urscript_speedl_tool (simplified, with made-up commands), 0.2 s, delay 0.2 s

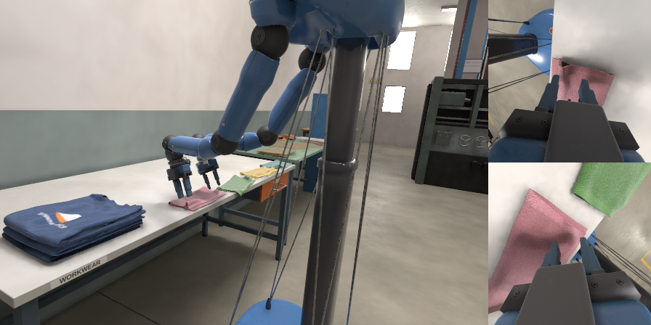R -121 411 1408, 35 93 8, 87 -35 34, 38. L -224 410 1226, 31 94 -17, -82 35 46, 38. Base. Camera 1266, 1 20 98, 100 -7 0

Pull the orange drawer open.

right: speedl(in_tool([0.000, 0.019, -0.038, 0.14, 0.03, 0.05]), a=5)
right: rq_move(151)
left: speedl(in_tool([-0.006, 0.003, -0.038, -0.09, 0.02, 0.24]), a=5)
left: rq_move(92)
set_base([0.000, 0.000, 0.00])
